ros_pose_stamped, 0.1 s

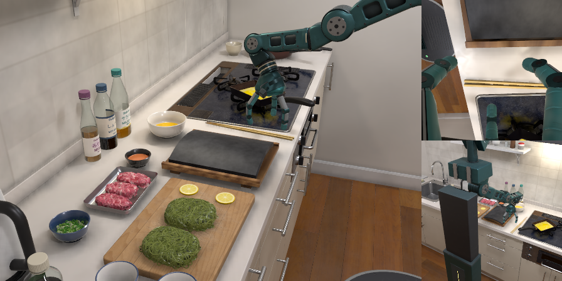R 553 -21 92, -1 0 -100, 86 -51 0, 109, tips 0 -66 155, 53 30 155, -53 30 155. Base. Camera 260 1281 681, 32 -83 -45, -93 -36 0
pose: {position: {x: 0.5534, y: -0.0209, z: 0.0921}, orientation: {x: 0.869, y: 0.494, z: -0.004, w: 0.000}}
gripper: {position: 0.1087}
thumb: {thumb_x: 0.0000, thumb_y: -0.0664, thumb_z: 0.1547}
index: {index_x: 0.0526, index_y: 0.0304, index_z: 0.1549}
middle: {middle_x: -0.0526, middle_y: 0.0304, middle_z: 0.1549}
base: {forward: 0.0000, left: 0.0000, turn_left: 0.000}

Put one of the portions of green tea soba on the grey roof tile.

pose: {position: {x: 0.5635, y: -0.0053, z: 0.1040}, orientation: {x: 0.939, y: 0.344, z: -0.004, w: -0.001}}
gripper: {position: 0.1139}
thumb: {thumb_x: 0.0000, thumb_y: -0.0664, thumb_z: 0.1537}
index: {index_x: 0.0526, index_y: 0.0304, index_z: 0.1539}
middle: {middle_x: -0.0526, middle_y: 0.0304, middle_z: 0.1539}
